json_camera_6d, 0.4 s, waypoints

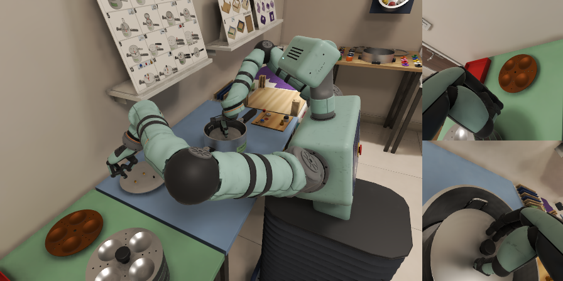R 60 -37 1070, 5 82 57, -16 -56 81, 38, tips 12 14 104, 20 64 105, 5 65 105. L -251 103 708, 5 83 56, 94 -23 25, 0, tips 18 -37 68, 15 -40 104, 5 -37 63. Base. Camera 685, -5 -83 -56
{"right": {"position": [0.060, -0.037, 1.070], "rotation": [-0.985, 0.134, -0.106, -0.163, -0.558, 0.813], "gripper": 0.038, "thumb": [0.012, 0.014, 0.104], "index": [0.020, 0.064, 0.105], "middle": [0.005, 0.065, 0.105]}, "left": {"position": [-0.251, 0.103, 0.708], "rotation": [-0.338, -0.514, 0.788, 0.940, -0.232, 0.252], "gripper": 0.000, "thumb": [0.018, -0.037, 0.068], "index": [0.015, -0.040, 0.104], "middle": [0.005, -0.037, 0.063]}, "base": [0.000, 0.000, 0.000]}

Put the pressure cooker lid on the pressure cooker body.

{"right": {"position": [0.059, -0.046, 1.064], "rotation": [-0.985, 0.134, -0.106, -0.163, -0.559, 0.813], "gripper": 0.038, "thumb": [0.013, 0.014, 0.104], "index": [0.020, 0.065, 0.105], "middle": [0.006, 0.064, 0.105]}, "left": {"position": [-0.251, 0.103, 0.708], "rotation": [-0.338, -0.514, 0.788, 0.940, -0.232, 0.252], "gripper": 0.000, "thumb": [0.018, -0.037, 0.068], "index": [0.014, -0.040, 0.104], "middle": [0.005, -0.037, 0.063]}, "base": [0.000, 0.000, 0.000]}
